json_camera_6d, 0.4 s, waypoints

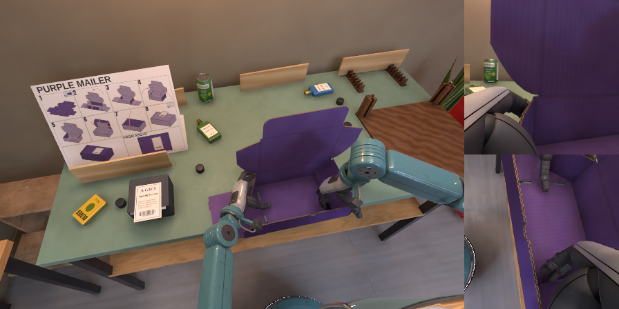R 308 154 685, 47 76 46, -59 -12 80, 85, tips 14 -1 125, 21 101 125, 4 97 125. L 92 114 769, 72 5 70, 27 90 -34, 95, tips 21 4 124, 21 -107 124, 4 -105 125. Base. Camera 1517, -4 -59 -81
{"right": {"position": [0.308, 0.154, 0.685], "rotation": [-0.659, 0.643, -0.391, -0.591, -0.122, 0.797], "gripper": 0.085, "thumb": [0.014, -0.001, 0.125], "index": [0.021, 0.101, 0.125], "middle": [0.004, 0.097, 0.125]}, "left": {"position": [0.092, 0.114, 0.769], "rotation": [0.643, -0.431, -0.634, 0.271, 0.901, -0.338], "gripper": 0.095, "thumb": [0.021, 0.004, 0.124], "index": [0.021, -0.107, 0.124], "middle": [0.004, -0.105, 0.125]}, "base": [0.000, 0.000, 0.000]}

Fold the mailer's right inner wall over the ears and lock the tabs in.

{"right": {"position": [0.311, 0.153, 0.687], "rotation": [-0.618, 0.675, -0.402, -0.621, -0.107, 0.776], "gripper": 0.093, "thumb": [0.015, -0.007, 0.125], "index": [0.021, 0.100, 0.126], "middle": [0.005, 0.102, 0.126]}, "left": {"position": [0.091, 0.118, 0.773], "rotation": [0.655, -0.417, -0.631, 0.260, 0.908, -0.330], "gripper": 0.096, "thumb": [0.007, 0.005, 0.123], "index": [0.022, -0.110, 0.122], "middle": [0.005, -0.106, 0.126]}, "base": [0.000, 0.000, 0.000]}
